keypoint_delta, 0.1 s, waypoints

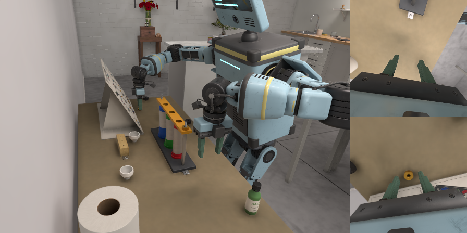R -190 596 1323, 0 100 0, 26 0 -97, 50. L 130 441 638, 0 100 0, 94 0 35, 52. Base. Camera 1513, 2 45 89, 100 -4 0

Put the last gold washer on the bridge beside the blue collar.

R500512500500500500500500500 L500500501500499499500499498 B499500500
